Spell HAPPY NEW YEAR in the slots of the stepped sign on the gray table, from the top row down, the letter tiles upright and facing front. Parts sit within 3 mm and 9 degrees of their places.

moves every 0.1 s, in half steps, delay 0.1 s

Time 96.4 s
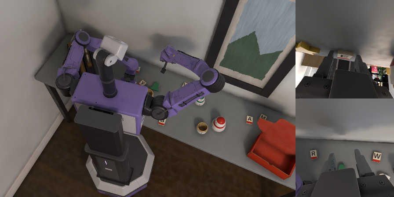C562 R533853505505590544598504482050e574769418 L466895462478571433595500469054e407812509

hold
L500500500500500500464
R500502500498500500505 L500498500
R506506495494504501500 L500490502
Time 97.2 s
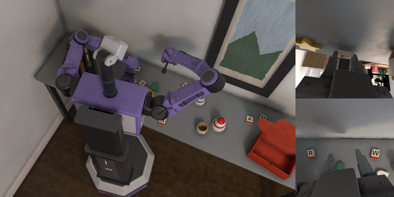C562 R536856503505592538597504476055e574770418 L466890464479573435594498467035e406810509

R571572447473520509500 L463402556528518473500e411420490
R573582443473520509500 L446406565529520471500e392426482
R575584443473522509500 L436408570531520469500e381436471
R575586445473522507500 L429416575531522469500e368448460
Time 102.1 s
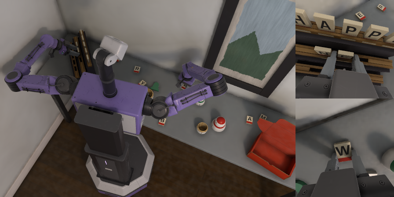C562 R563898483500600500585500448035e583788424 L387875538568571520529499404042e327823448

R500484500500500500490 L498486498
R494464505 L498468498498496502500
R483442516502498500500 L496444496494490505500
R465428529508496497500 L507426493489482509500
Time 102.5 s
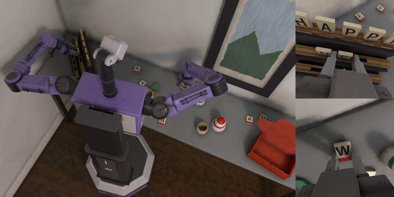C562 R562894484500600500585500448035e583787423 L387872538567572520530499405042e327823447

R442422548518492494500 L527414487485472511500
R421426558529488491500 L553416483481466514511
R408434563537486490500 L575426481479462516500
R399440562541484490500 L590440479477460516500
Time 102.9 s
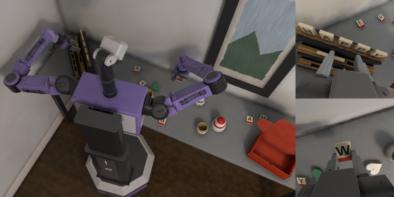C562 R553882492503599511588502452035e580781422 L392858536558578524545493411053e326822446

R393446560543482490500 L602452478477460516500
R389452557543482490500 L607462480477460516500
R385456553545482490500 L609470480477462516500
R380460550545482490500 L611476479477460514500
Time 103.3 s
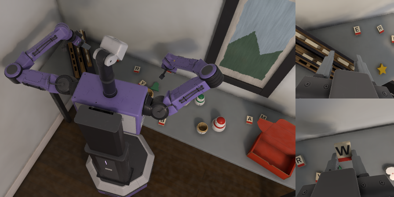C562 R535873502508593535592506462035e575774427 L409850532544586525565488425053e328815455

R378462546545480490500e446480569 L613482479479460514500
R375466542545480488500e439486578 L613486479479460516500
R373468538545482490500 L613490479479460516500
R373474534545482490500 L613494479477460516500
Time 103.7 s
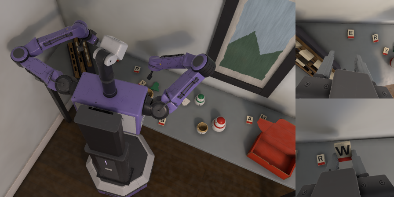C562 R515866509510581558596507474035e565770439 L427847529530593522581487443053e336804474

R370476530545482490500 L613496479477460514500
R368482527545480490500 L613498479477462514500
R366488525545480490500 L613500479479462514500
R372498524543482490500 L613506479479462516500e642440559
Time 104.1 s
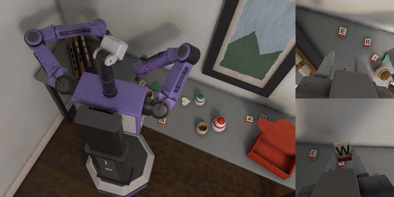C562 R493863514507563577599506486035e548768453 L446847526517597515593489464053e354790490

R384510523543482490500 L615510479479460516500e647454548
R410518523541484490500 L609516480479460516500e644468536
R442522520535484491500 L599520483479462514500e633482525
R471520515526488494500 L575524487481468512500
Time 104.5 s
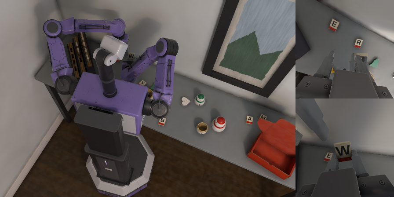C562 R475864518502542591600502497035e524771465 L465849522505600506599496487053e379781499

L547524491487478507500
L524522496
L508514497498494500500
hold
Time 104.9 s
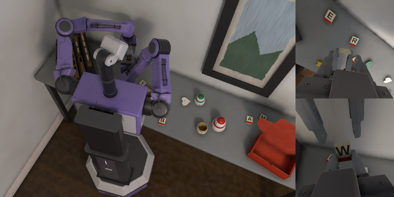C562 R473866520499534594600500501035e515775467 L473853521499600498600501500053e393780501

L500500500
hold
hold
hold
L498512500
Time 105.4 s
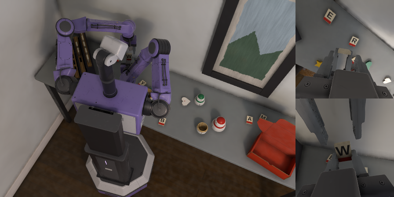C562 R473866520499534594600500501035e515775467 L473853521500600498600500501053e394780501

L498526500
L498538500
L498538500
L500530500e501516508
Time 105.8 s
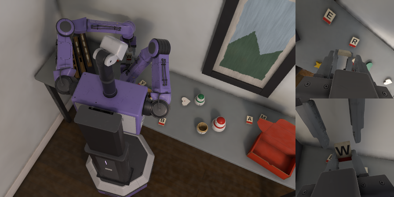C562 R473866520499534594600500501035e515774467 L473856521500600498600500501053e394781502

L500520498e499514506
L500510500
hold
hold
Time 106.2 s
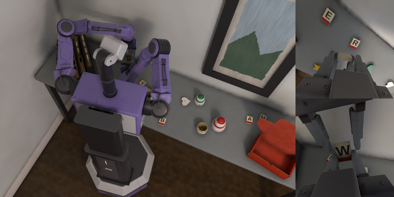C562 R473866520499534594600500501035e515775467 L473860521500600499600500501053e394783503

L500500500500500500460
L500500500500500500460
L500500500500500500464
hold
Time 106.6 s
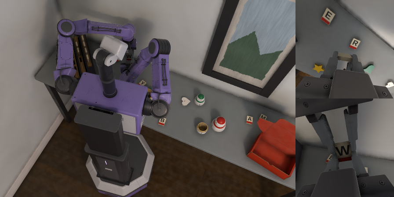C562 R473866520499534594600500501035e515775467 L473861521500600498600500501035e394784503

R500500500500500500515
hold
hold
hold
